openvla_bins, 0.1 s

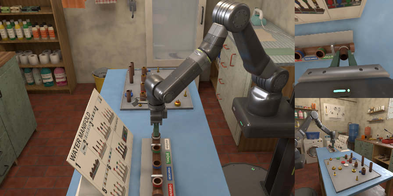R 38 143 1113, 2 85 52, 2 -52 85, 24. Base. Camera 791, -3 -85 -52

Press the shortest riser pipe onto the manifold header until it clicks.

127 129 128 128 128 128 90 128 128 128
